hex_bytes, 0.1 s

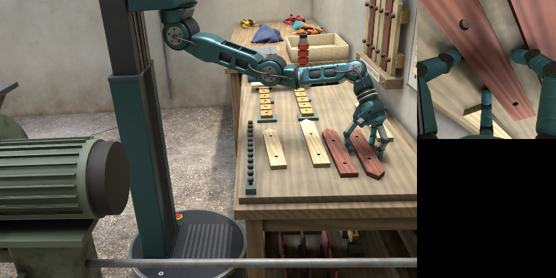R 457 597 1146, 0 100 0, -41 0 91, 82, tips 0 -49 152, 43 25 153, -42 24 153. Base. Camera 1401, -4 42 91, 100 9 0

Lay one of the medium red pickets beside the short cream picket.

800800800800800800721800800800800800800800800800800800800
